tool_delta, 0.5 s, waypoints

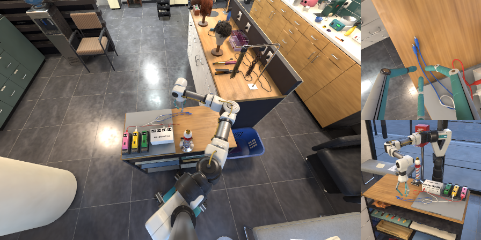R 2 955 658, 0 100 -1, -72 -1 -69, 27, tips 0 -20 200, 17 10 199, -17 10 199. Base. Head -42 60. Camera 1027, 0 87 49, 100 0 0

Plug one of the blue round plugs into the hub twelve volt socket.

R508479502501499495501t500499500i500500500m500500500 B500500500 E500500
